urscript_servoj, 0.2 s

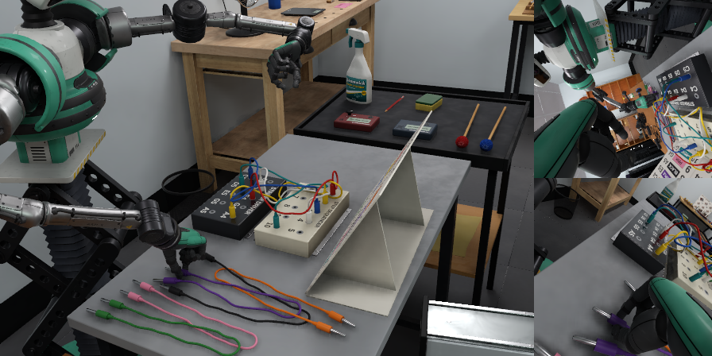R joints 0 79 -33 117 96 -36 -51, 313 -247 815, -5 3 -100, 41 91 1, 1, tips 15 35 124, 16 59 126, 7 43 68, -10 41 60, -21 39 55. L joints 95 30 -120 30 0 110 -6, 562 203 1074, 26 -86 -43, 95 30 -1, 8, tips 15 -30 124, 15 -63 125, 6 -43 74, -10 -40 66, -22 -39 59. Torso joints 314. Base. Camera 580 -1249 1550, -6 89 -46, 100 3 -7
servoj([-0.0074, 1.3867, -0.5738, 2.0405, 1.6773, -0.6360, -0.8918]) # right
rq_move(253) # right
set_thumb([0.015, 0.035, 0.124]) # right
set_index([0.016, 0.059, 0.126]) # right
set_middle([0.007, 0.043, 0.068]) # right
set_ring([-0.010, 0.041, 0.060]) # right
set_little([-0.021, 0.039, 0.055]) # right
servoj([1.6625, 0.5273, -2.1021, 0.5176, 0.0047, 1.9179, -0.0962]) # left
rq_move(233) # left
set_thumb([0.015, -0.030, 0.124]) # left
set_index([0.015, -0.063, 0.125]) # left
set_middle([0.006, -0.043, 0.074]) # left
set_ring([-0.010, -0.040, 0.066]) # left
set_little([-0.022, -0.039, 0.059]) # left
set_torso([0.314])
set_base([0.000, 0.000, 0.0000])

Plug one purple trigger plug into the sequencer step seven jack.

servoj([0.0249, 1.3381, -0.5718, 1.9815, 1.7307, -0.7355, -0.9163]) # right
rq_move(255) # right
set_thumb([0.017, 0.049, 0.120]) # right
set_index([0.019, 0.043, 0.120]) # right
set_middle([0.007, 0.043, 0.065]) # right
set_ring([-0.010, 0.041, 0.057]) # right
set_little([-0.021, 0.039, 0.053]) # right
servoj([1.6619, 0.5246, -2.1019, 0.5144, 0.0050, 1.9186, -0.0949]) # left
rq_move(232) # left
set_thumb([0.015, -0.029, 0.125]) # left
set_index([0.015, -0.063, 0.126]) # left
set_ring([-0.010, -0.040, 0.065]) # left
set_little([-0.021, -0.040, 0.059]) # left
set_base([0.000, 0.000, 0.0001])
